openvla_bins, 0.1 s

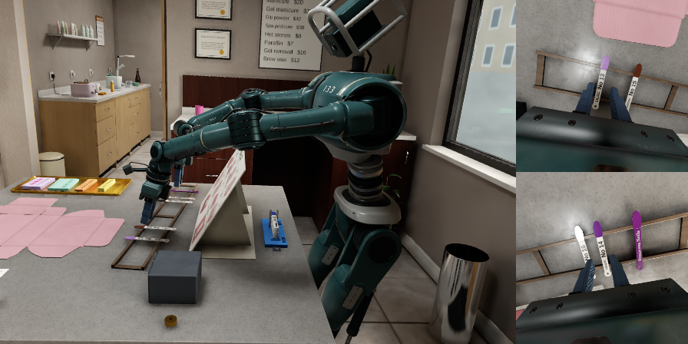R -308 39 1507, -15 95 28, 5 -28 96, 29. L -327 133 1152, -31 91 28, 5 -28 96, 28. Base. Camera 547, 5 -96 -28

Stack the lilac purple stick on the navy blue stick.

128 128 128 128 128 128 66 128 129 128 129 128 128 66 128 128 128
